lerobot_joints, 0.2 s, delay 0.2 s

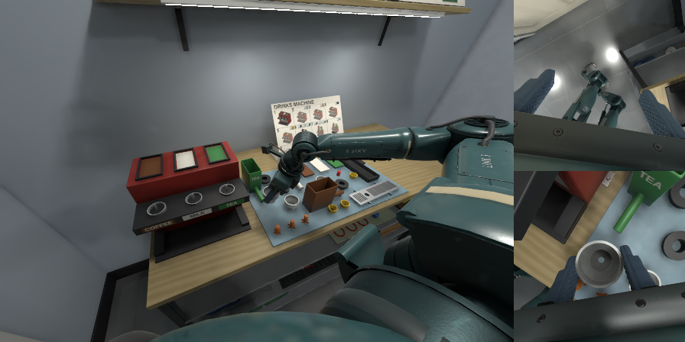R joints 103 82 -115 122 -98 57 8, 415 -314 116, 32 21 -92, 56 -83 1, 53. L joints 152 78 -122 108 -68 113 -108, 340 400 350, 0 -1 -100, 64 -76 1, 110. Torso joints 387. Base. Head -34 38. Camera 101 -48 528, 65 -44 -62, -56 -83 0
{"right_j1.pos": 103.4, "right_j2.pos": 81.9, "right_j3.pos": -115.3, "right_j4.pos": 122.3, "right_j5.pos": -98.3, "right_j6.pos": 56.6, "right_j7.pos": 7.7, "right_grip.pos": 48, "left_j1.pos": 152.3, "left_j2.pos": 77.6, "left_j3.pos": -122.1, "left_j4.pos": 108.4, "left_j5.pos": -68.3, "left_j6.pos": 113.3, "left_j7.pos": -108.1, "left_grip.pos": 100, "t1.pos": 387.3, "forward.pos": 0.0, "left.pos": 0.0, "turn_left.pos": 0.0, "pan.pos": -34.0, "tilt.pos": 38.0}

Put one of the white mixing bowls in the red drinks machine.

{"right_j1.pos": 109.6, "right_j2.pos": 79.9, "right_j3.pos": -107.2, "right_j4.pos": 123.5, "right_j5.pos": -90.6, "right_j6.pos": 68.1, "right_j7.pos": 12.3, "right_grip.pos": 39, "left_j1.pos": 152.3, "left_j2.pos": 77.6, "left_j3.pos": -122.1, "left_j4.pos": 108.3, "left_j5.pos": -68.3, "left_j6.pos": 113.3, "left_j7.pos": -108.2, "left_grip.pos": 100, "t1.pos": 387.3, "forward.pos": -0.1, "left.pos": -0.1, "turn_left.pos": 0.0, "pan.pos": -33.9, "tilt.pos": 37.9}
